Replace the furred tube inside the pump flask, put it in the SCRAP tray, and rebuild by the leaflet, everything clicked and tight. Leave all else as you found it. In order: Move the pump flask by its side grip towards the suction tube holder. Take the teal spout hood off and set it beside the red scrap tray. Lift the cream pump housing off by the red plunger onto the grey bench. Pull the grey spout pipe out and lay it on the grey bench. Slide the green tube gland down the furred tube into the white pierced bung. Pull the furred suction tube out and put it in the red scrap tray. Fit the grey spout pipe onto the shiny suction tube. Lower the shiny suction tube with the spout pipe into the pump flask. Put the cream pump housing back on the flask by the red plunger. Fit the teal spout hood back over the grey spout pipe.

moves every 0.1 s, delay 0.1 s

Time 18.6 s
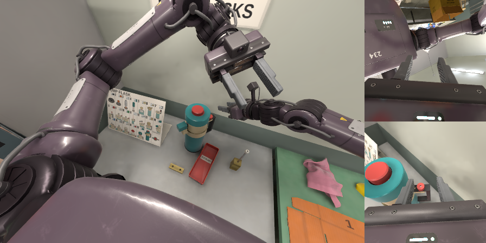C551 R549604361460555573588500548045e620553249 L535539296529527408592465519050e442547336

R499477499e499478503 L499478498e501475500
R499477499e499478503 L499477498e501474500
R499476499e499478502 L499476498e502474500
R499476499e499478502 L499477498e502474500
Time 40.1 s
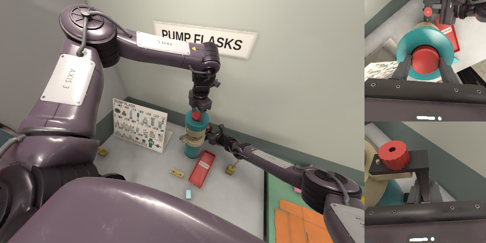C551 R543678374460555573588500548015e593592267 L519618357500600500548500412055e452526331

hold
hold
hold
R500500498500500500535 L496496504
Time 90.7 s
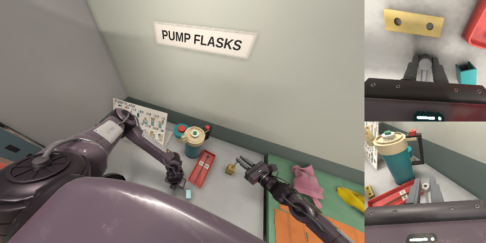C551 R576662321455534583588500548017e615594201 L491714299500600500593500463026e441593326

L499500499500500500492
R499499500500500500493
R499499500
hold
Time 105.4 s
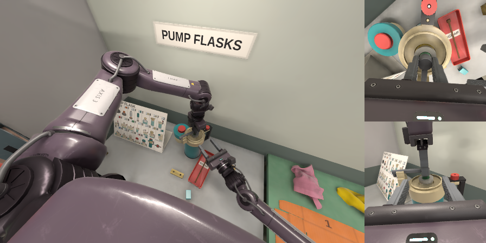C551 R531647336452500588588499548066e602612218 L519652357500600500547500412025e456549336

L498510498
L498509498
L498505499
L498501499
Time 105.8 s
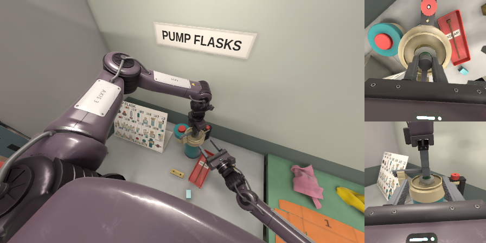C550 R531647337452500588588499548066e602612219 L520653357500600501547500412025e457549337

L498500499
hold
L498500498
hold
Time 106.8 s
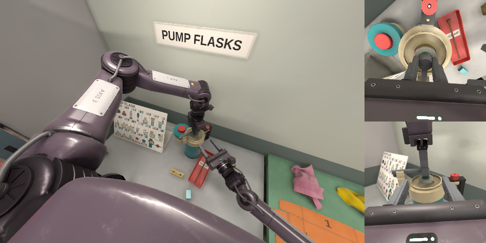C551 R531647336452500588588499548066e602612218 L519652357500600500547500412025e455549337

hold
hold
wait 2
L499491499
L499481500500500500536
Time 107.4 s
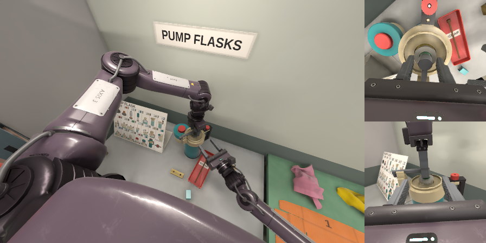C551 R531647336452500588588499548066e602612218 L519652357500600500547500412044e455549337

L495474502500503500500
L487473505499506501500
L474478514498513501500
L463487523498520501500
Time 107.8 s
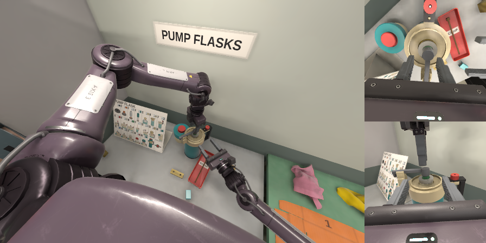C551 R531647336452500588588499548066e601612218 L517643358500600500543500410044e452544336

L460498530499523501500
L462510534500523500500
L472524534501519500500
L483536530502515500500e509523504
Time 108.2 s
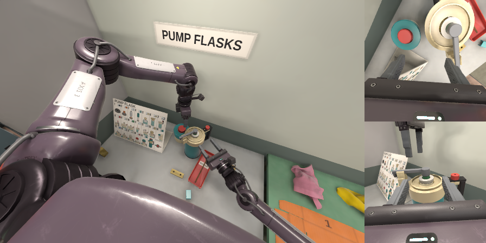C551 R531647336452500588588499548066e602612218 L501641371499600498512498401080e445541335

L494543525502510499500e517535504
L501547521501505499500e522542504
L505547517501501499500
L508544513501499499500
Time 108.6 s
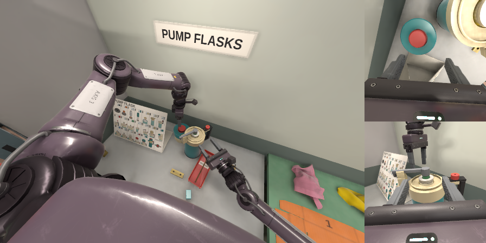C551 R531646336452501588588499548066e602612217 L497659383499600499496499400080e450553337

L508533508501498499500
L506522504
L503510501
hold
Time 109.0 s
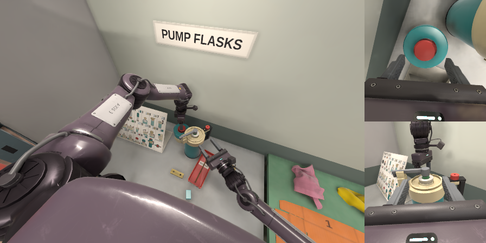C551 R531646336452500588588499548066e602612217 L499674388500600500497500400080e460566335

hold
L499499498
L499500498
L499506498500499500500
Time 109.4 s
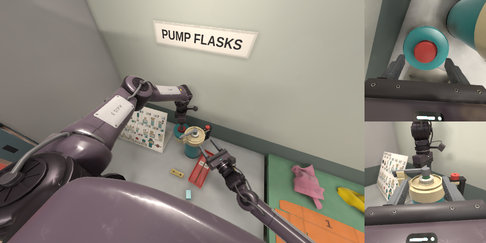C551 R531646336452500588588499548066e602612217 L500675388500600500497500400080e461566335

L499513498
L499518497500499500500
L498520498500498500500e516524491
L498519498
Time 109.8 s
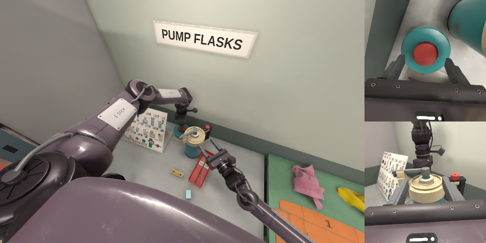C551 R531646336452500588588499548066e602612218 L500681388500600500499500400080e463570334

L498515497500499500500
L499508497
hold
hold
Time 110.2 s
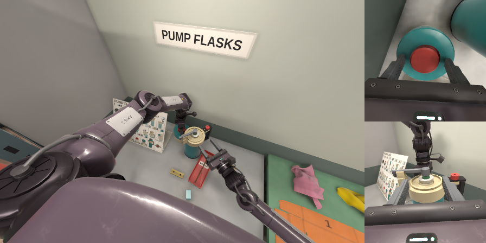C551 R531647336452500588588499548066e602612218 L499688388500600500500500400080e467578331

L499498497500500501492
hold
hold
hold
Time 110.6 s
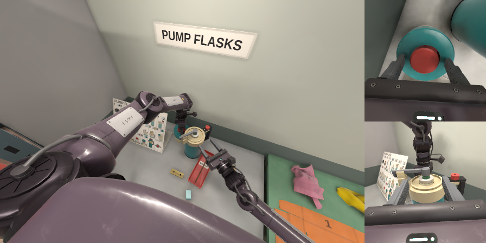C551 R531647336452500588588499548066e602612218 L500688388499600500500500400077e468578331

L499499498500500499492
hold
L498499498500500500492
hold
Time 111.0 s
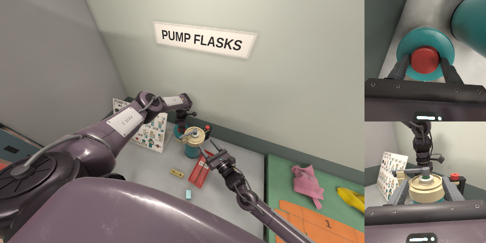C551 R531647336452500588588499548066e602612218 L499688388500600500500500400064e468578331

L499498497501500500492
hold
hold
L499499498
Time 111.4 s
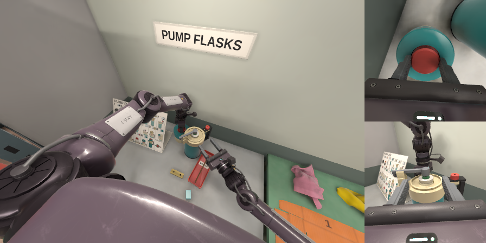C551 R531647336452500588588499548066e602612218 L499688388500600500500500400055e467578331

L499499498500500500492
hold
hold
hold
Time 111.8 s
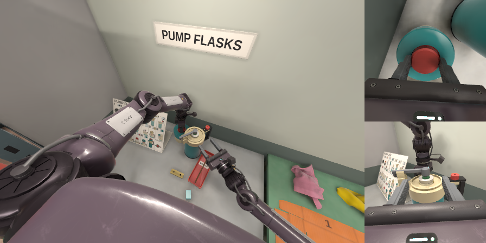C551 R531647336452500588588499548066e602612218 L499688388500600500500500400055e467578331

hold
L499499497
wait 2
L499491497
L499481497
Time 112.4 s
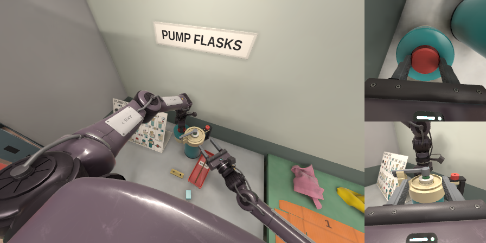C551 R531647336452500588588499548066e602612218 L499688387500600500500500400055e467578331

L499466499
L498455498
L499449498
L499447498
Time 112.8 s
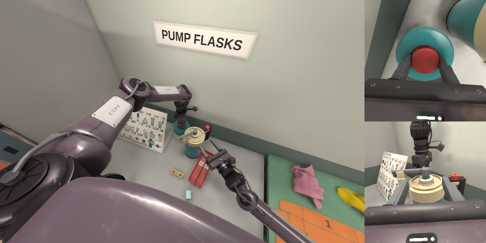C551 R531647336452500588588499548066e602612217 L499673387500600501500501400055e459567335

L500446498
L500447499
L500447499
L500447498
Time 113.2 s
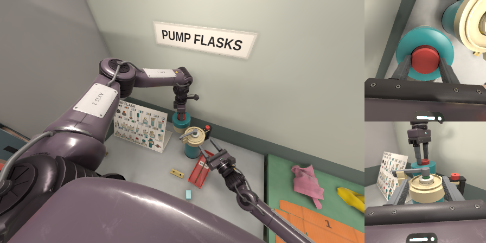C551 R531647336452500588588499548066e602612217 L499650387500600500500500400055e451554337

L502448495
L505449491500499500500e502472496
L510452483500494500500e504468494
L516457474500489500500e505467492
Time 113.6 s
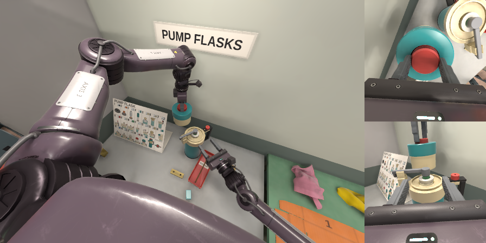C551 R531647336452500588588499548066e602612217 L501628385500600500502500400055e448541335

L521466466500484500500e506471492
L524475461500481500500e508478493
L525481459499480500500e510481493
L525486460499481500500e512485494
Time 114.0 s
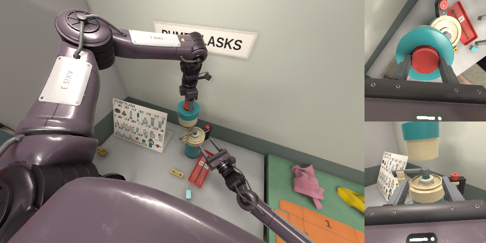C551 R531646336452500588588499548066e602612218 L510614370500600500527500404055e448528332

L521495466500484500500e511495498
L517504473500488500500e509503501
L509510484500493500500
L503513493
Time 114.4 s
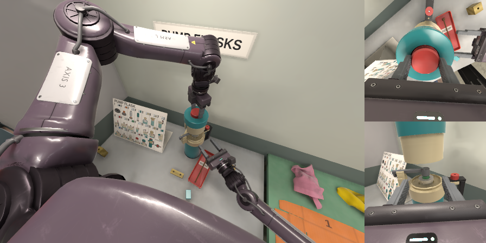C551 R531647336452500588588499548066e602612218 L519614357500600500547500412055e451524331

L500509498
L499502499
hold
L499498498
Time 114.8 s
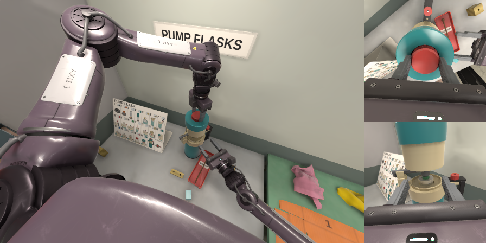C551 R531647336452500588588499548066e602612217 L519617356500600500548500412055e452526331

hold
hold
L499503500500499499500
L499509500
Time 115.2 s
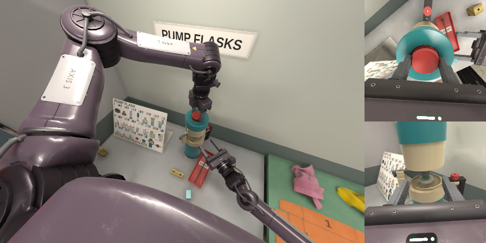C551 R531647336452500588588499548066e602612218 L519617356500600500548500412055e452526331

L499515499
L499518499
L499519499
L500517499
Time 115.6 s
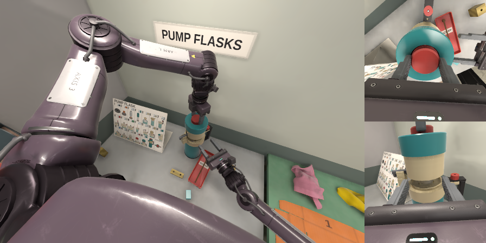C551 R531647336452500588588499548066e602612218 L519625357500600500549500413055e452530332

L499513498
L499509498
L499508499
L499508499
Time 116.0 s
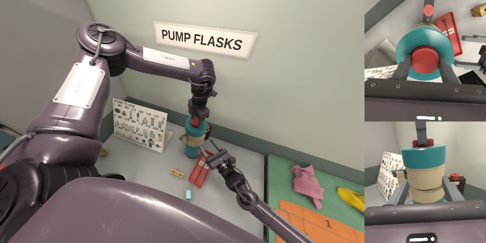C551 R531647336452500588588499548066e602612218 L519631357500600500549500413055e453533334

L499508498
L499511498
L499515498
L498518498
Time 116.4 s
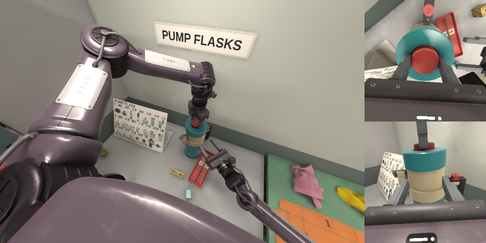C550 R531647337452500588588499548066e602612219 L520633358501600500549500413055e454535335

L498519498
hold
hold
hold
L497514498
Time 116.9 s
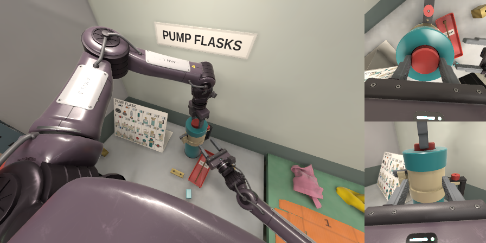C550 R531647338452500588588499548066e602612220 L520633358501600501549500413055e455535336

L497509498
L498504499
L498499499
L498498498
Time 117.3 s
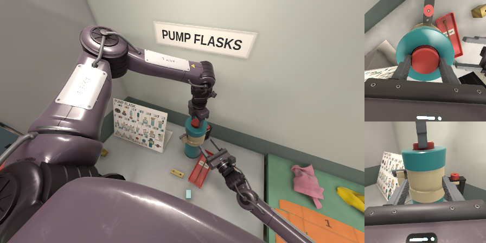C551 R531647337452500588588499548066e602612219 L520632357501600500549500413055e454535335

hold
hold
hold
L499500498500500500519
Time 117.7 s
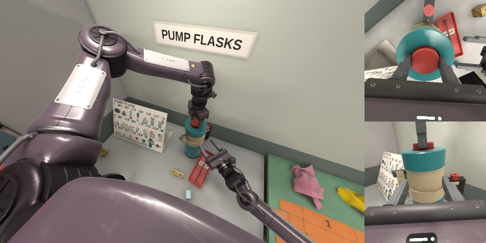C551 R531646336452500588588499548066e602612218 L519632357501600500549500413055e453535334

hold
hold
hold
L499499499
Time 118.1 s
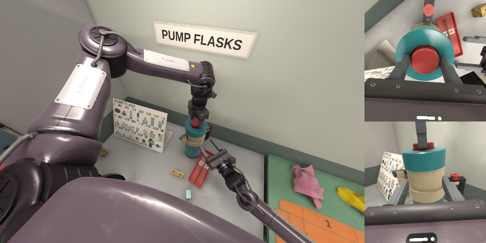C551 R531646336452500588588499548066e602612218 L519632357501600500549500413069e453535334

hold
hold
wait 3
L500500500
hold
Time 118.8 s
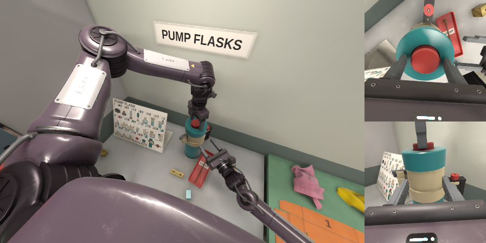C551 R531646336452500588588499548066e602612218 L519632357501600500549500413074e453535334

hold
hold
R506503502498500499492 L499492499
R514508506494500497500 L499483498
R524515512489500494500 L498476491500499500500
